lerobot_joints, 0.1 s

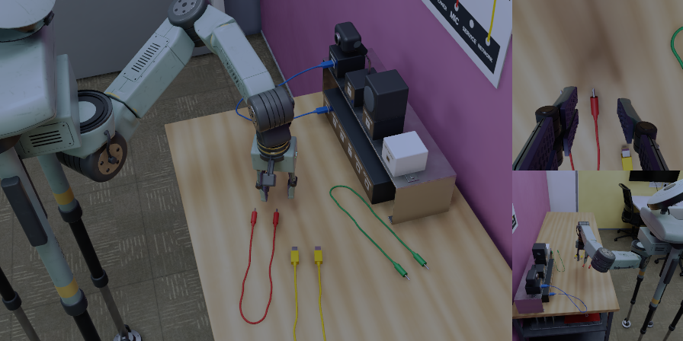R joints -42 112 77 122 69 94 31, 587 -132 78, 4 10 -99, 92 -39 0, 42. Torso joints 578. Base. Camera 388 -1043 1081, 12 69 -71, 97 -23 -6
{"j1.pos": -41.8, "j2.pos": 111.7, "j3.pos": 77.4, "j4.pos": 122.1, "j5.pos": 68.5, "j6.pos": 94.2, "j7.pos": 30.8, "grip.pos": 35, "t1.pos": 578.2, "forward.pos": 0.0, "left.pos": 0.0, "turn_left.pos": 0.0}

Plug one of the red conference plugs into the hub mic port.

{"j1.pos": -37.6, "j2.pos": 110.9, "j3.pos": 78.6, "j4.pos": 122.4, "j5.pos": 68.5, "j6.pos": 93.5, "j7.pos": 21.3, "grip.pos": 35, "t1.pos": 578.8, "forward.pos": 0.1, "left.pos": 0.0, "turn_left.pos": 0.0}
